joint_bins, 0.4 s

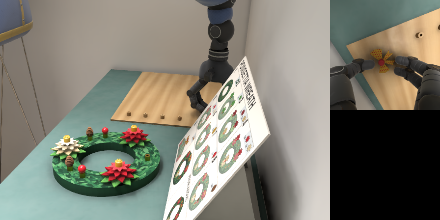R joints 95 23 -117 82 -66 8 -4, 866 -124 26, -1 0 -100, -90 44 1, 46, tips 0 -35 159, 15 33 160, -15 33 160. Torso joints 758. Base. Camera 798 -1172 476, -7 92 -40, 99 10 3

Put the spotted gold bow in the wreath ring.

126 128 128 127 129 127 128 77 128 128 128 128 128 128 128 128 128 128 128 128 128
